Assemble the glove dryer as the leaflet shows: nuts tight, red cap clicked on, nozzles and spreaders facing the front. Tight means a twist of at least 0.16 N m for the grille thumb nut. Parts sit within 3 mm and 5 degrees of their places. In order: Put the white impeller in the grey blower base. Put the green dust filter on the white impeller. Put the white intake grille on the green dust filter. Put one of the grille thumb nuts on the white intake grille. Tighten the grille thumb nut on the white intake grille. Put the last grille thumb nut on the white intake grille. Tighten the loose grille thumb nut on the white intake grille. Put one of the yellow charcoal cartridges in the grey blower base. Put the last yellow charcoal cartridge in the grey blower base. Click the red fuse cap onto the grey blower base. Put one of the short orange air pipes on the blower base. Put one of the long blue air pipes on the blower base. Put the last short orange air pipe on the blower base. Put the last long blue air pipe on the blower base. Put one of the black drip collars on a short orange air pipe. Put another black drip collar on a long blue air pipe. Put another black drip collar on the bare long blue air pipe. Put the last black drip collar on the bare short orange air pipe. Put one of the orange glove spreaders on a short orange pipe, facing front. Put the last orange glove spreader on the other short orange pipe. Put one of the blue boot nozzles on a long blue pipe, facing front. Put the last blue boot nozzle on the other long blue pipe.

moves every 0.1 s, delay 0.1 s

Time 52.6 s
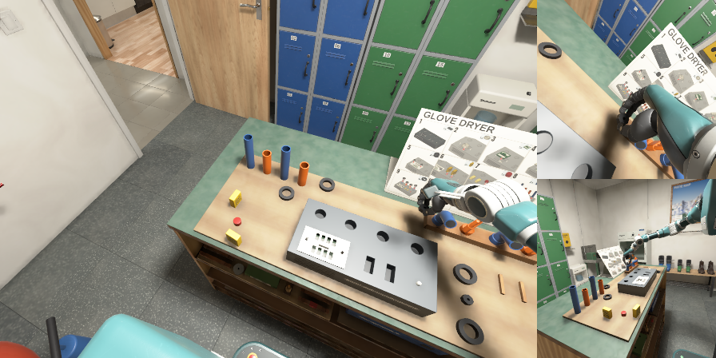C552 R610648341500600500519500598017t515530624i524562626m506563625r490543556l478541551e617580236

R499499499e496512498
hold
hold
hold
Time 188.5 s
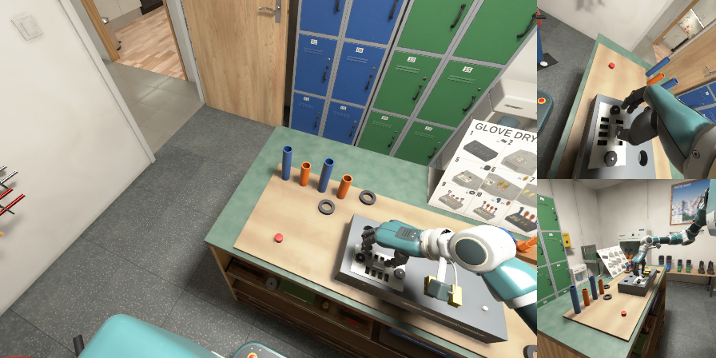C552 R564647306499600500429499570036t515521625i524573626m506572626r490541565l479539559e612596213

R442505524501520499500
R442506524501520500500
R442506523500519500500
R442506523500519499500
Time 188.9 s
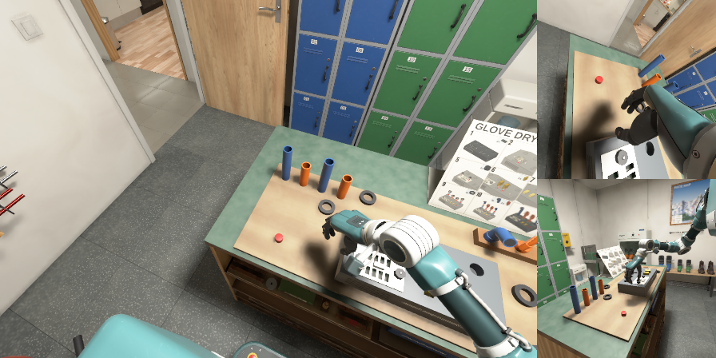C552 R541649316499600500451499587036t515521625i524573626m506572626r490540566l479539560e601611225

R442506524500519499500
R442508524500519499500
R445512522500519499500
R456524517501515499500
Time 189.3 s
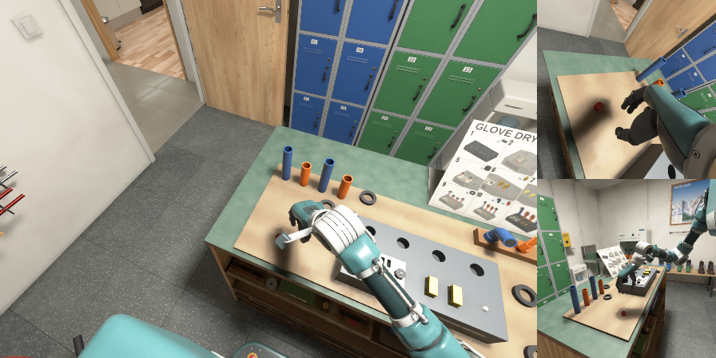C552 R520651324499600500472500596036t515521625i524573626m506572626r490540566l479539560e579624239

R470535511501510499500
R485535505500505499500
R495526501
R500515500
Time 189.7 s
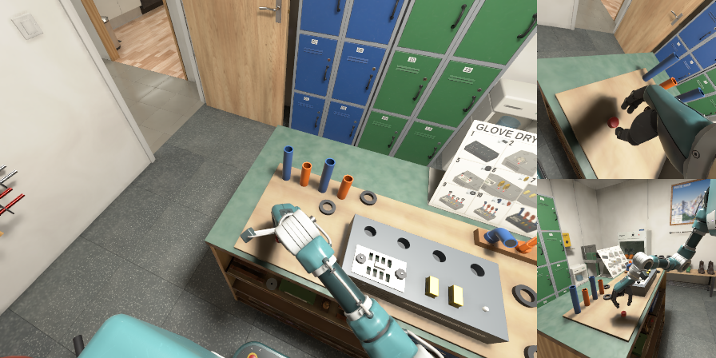C552 R507663329500600500488500599036t515521625i524573626m506572626r490540566l479539560e564630242

R500508499
hold
R499501499
hold
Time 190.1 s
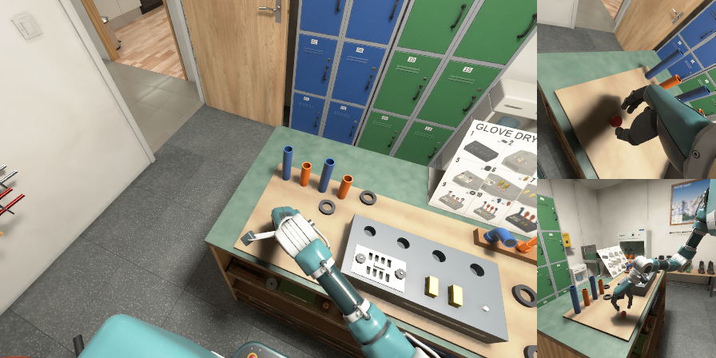C552 R507667330500600500488500599036t515521625i524573626m506572626r490540566l479539560e563631241

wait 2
R500509501
R500518501501501500500
R500520501
R499516500t500504500i500497500m500497500
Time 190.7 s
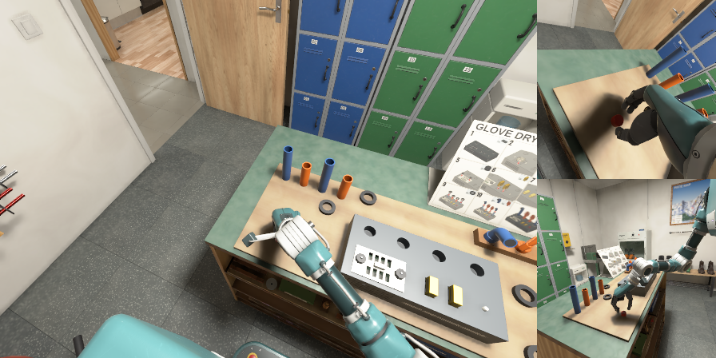C552 R508670330500600500488500599036t515521625i524573626m506572626r490540566l479539560e563631240

R499510500500500500500t500506500i500494500m500494500
R498506499t500506500
Rt500506500i500494500m500494500
R499502499t499505500i500494500m500494500
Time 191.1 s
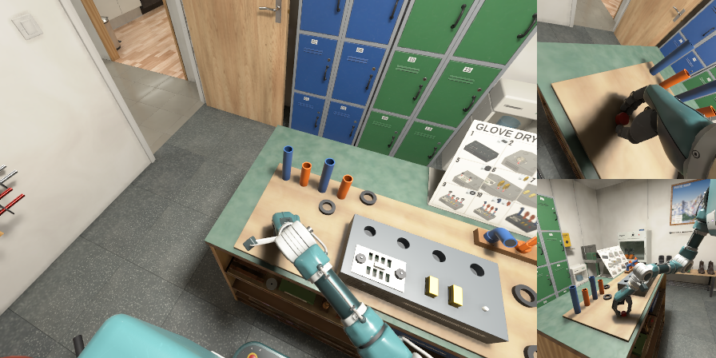C552 R508675330500600500488500599026t516526625i524568626m506567626r490540566l479539560e562632239

Rt500506500i500494500m500494500
Rt500502500i500494500m500494500
Rt501509498i499497499m500497499
Rt502520493i498493497m500493496r500500497l500501498
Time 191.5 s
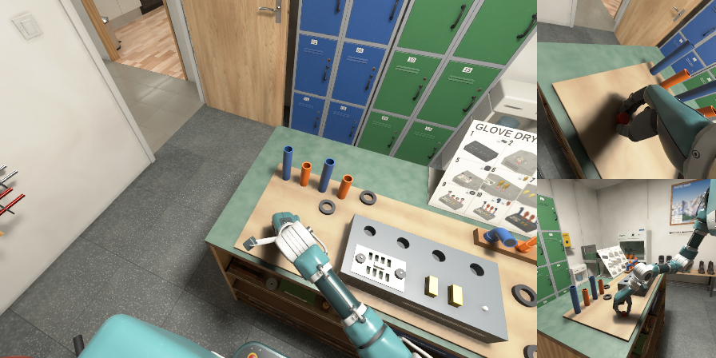C552 R507675330500600500488500599020t515527626i524563626m506562626r490540566l479539560e562632240

Rt503531488i498489495m500489493l501500497
R499497500t503532487i498487495m500488493r500500497l501500497
R499488500t503530488i498486495m499486494r500500497l501501497
R499477501t503528489r500500497l501500497e506496506
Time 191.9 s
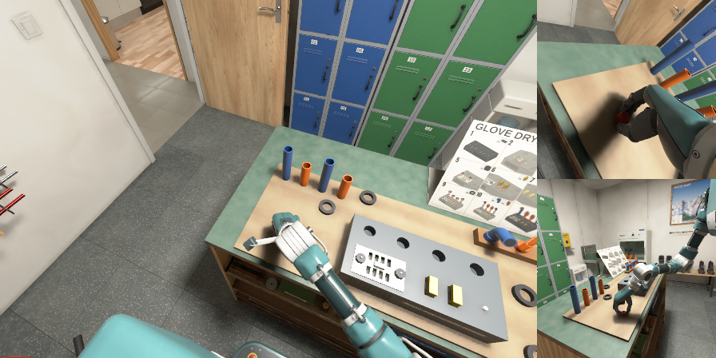C552 R508675330500600500488500599016t515531624i524562625m506562625r490540563l479539557e562632240

R499470500r500500497l500500498
R499470499r500500497l500500498
R498475499
R498484499
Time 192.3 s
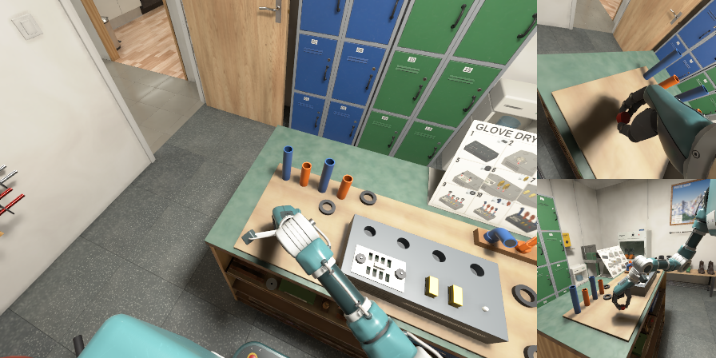C552 R508665330500600501488499599016t515531624i525562625m505562625r490540560l479539554e564630242

Rr500501498l500501498
hold
R499500500
Rr500501499l500501499
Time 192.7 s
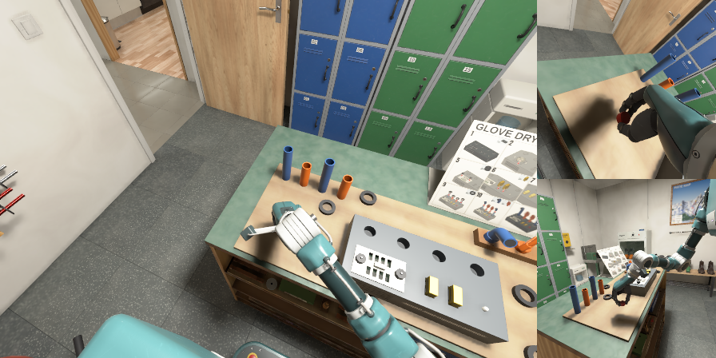C552 R508661330500600500488500599016t515531624i525562625m505562625r490541557l479541551e564630243

hold
Re488506493
Rr499501499e473512485
Re463515480
Re461512481
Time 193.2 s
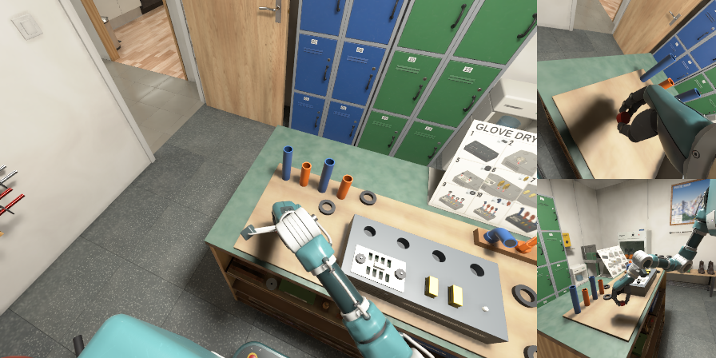C552 R507661330500600500488500599016t515531624i525562625m505562625r490542556l478541551e559632240

Re460509483
Re470506488
hold
hold
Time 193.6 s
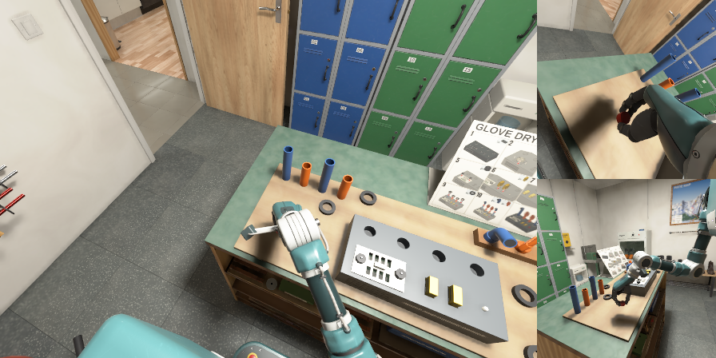C552 R508661330500600500489500599016t515531624i525562625m505562625r490542556l478541551e544636233

hold
hold
hold
R499486499e512497508
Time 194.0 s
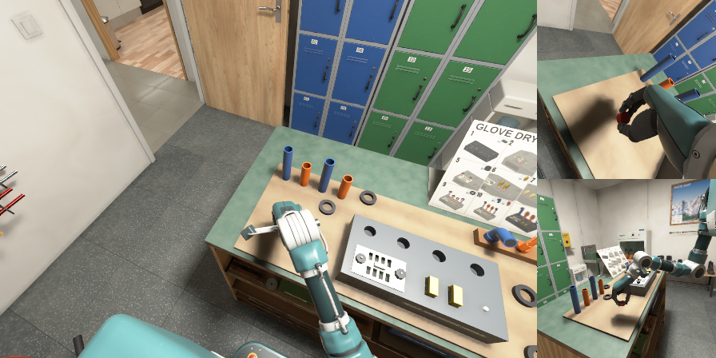C552 R508660330500600500489500599016t515531624i525562625m505562625r490542556l478541551e544636233

R502473497e526493516
R518467492e545490514
R536472484e548492500
R551481477i497485495r500501500
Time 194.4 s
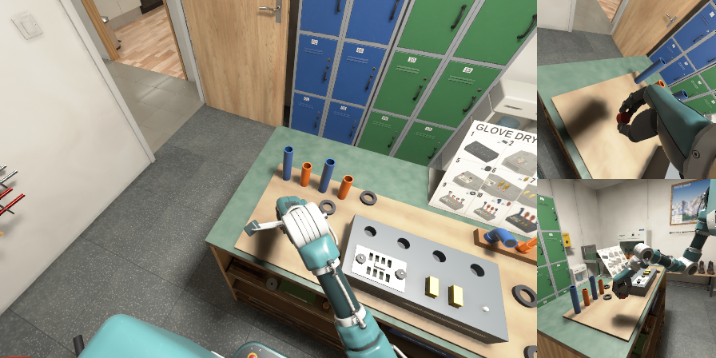C552 R510652329500600501489499599016t515531624i525562625m505562625r490542556l478541551e553634237

R556490473
R559497471
R559498472500499500500
R559498473
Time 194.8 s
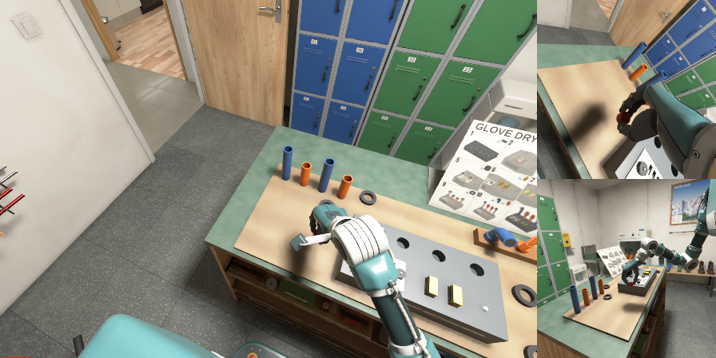C552 R532647319500600501489499599016t515531624i525562625m505562625r490543556l478541551e571631227

R559498474
R559498474
R558497473
R558497473
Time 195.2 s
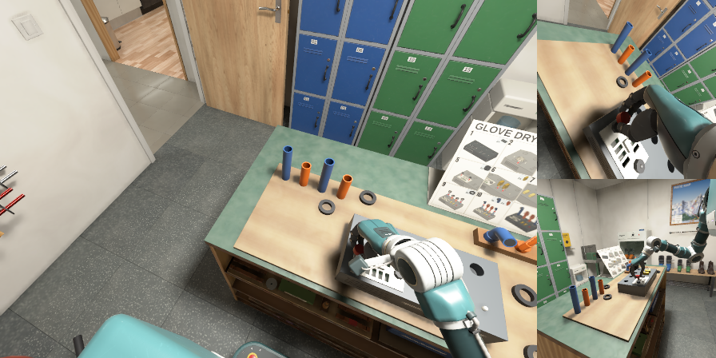C552 R557647309499600501488499599016t515531624i525562625m505562625r490543556l478541551e587623210

R558497473
R559498474
R559498474
R558498474e519459468
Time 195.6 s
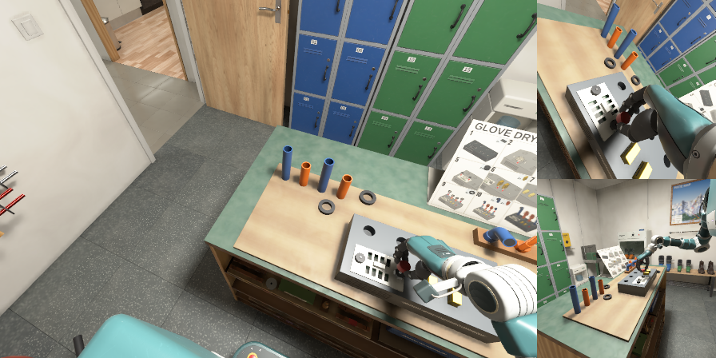C552 R584646297499600501488499599016t515531624i525562625m505562625r490543556l478541551e599608194

R558497474e515461472
R558497474e511464476
R558498475e508470481
R556502476e504480487
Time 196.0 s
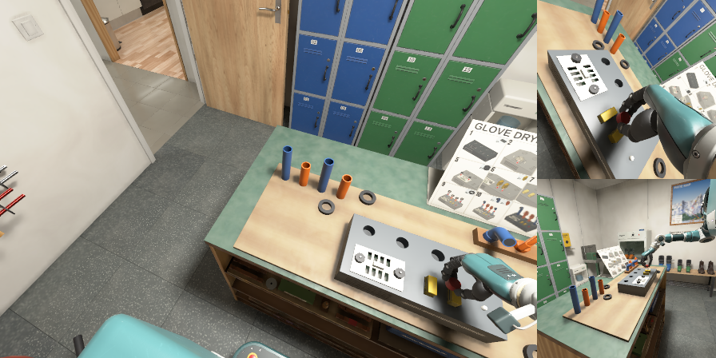C552 R609646286499600501489499599016t515531624i525562625m505562625r490543556l478541551e606593182

R551506478
R533512485i496484494
R514517492
R502514498
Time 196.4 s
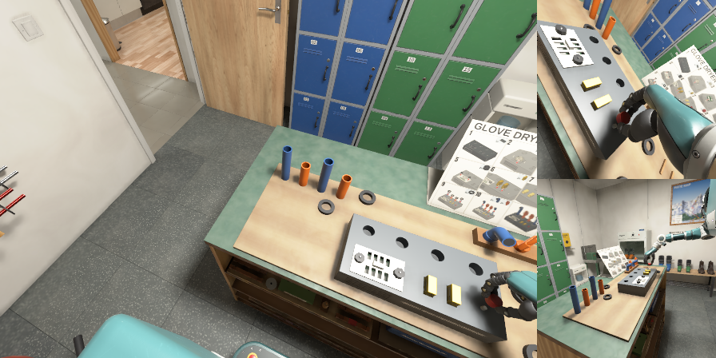C552 R626649279499600501489499599016t515531624i524562625m505562625r490543556l478541551e606588179

R499507499
R499502499
hold
hold
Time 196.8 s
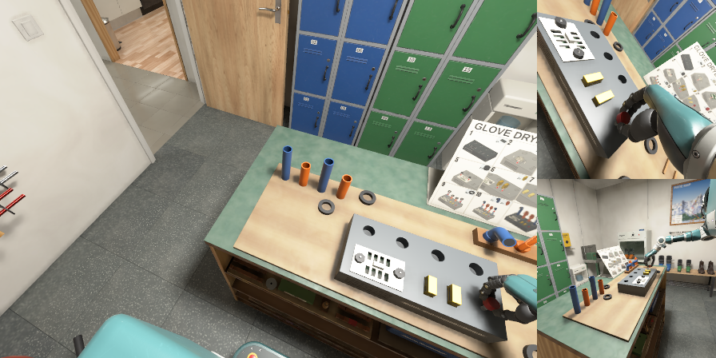C552 R627653278500600500489500599016t515531624i523562625m505561625r490543556l478541551e606589179

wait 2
R499503499502499497500
R500507498504499495500
R500509497504499495500
R500506498503500496500
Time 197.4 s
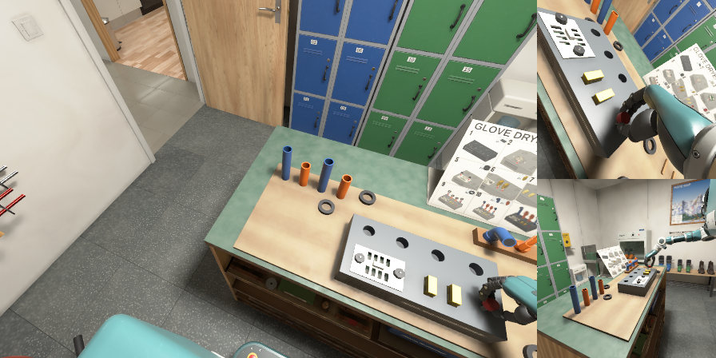C552 R628654278503600503488498599016t515531624i523562625m505561625r490543556l478541551e604591178

R499504499t502527489m501487494
R499502500501500499500
hold
hold
